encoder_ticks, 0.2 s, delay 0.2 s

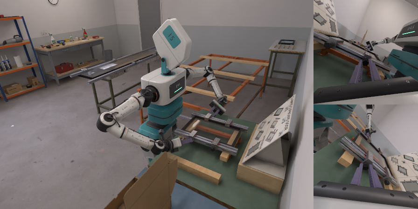R joints 62 94 -99 123 -12 37 -156, 332 -190 99, 26 91 -34, 79 0 61, 22. L joints 60 75 -105 100 4 65 -102, 330 171 96, 1 -100 0, -83 -1 56, 23. Torso joints 377. Base. Camera 772 -1075 880, -53 71 -47, 81 58 -5
2759,3116,919,3446,1908,2472,272,22,2736,2905,851,3191,2099,2788,890,23,377,0,0,2048

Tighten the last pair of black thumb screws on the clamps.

2760,3095,954,3427,1835,2506,449,12,2719,2905,868,3189,2095,2789,806,12,377,0,0,2048
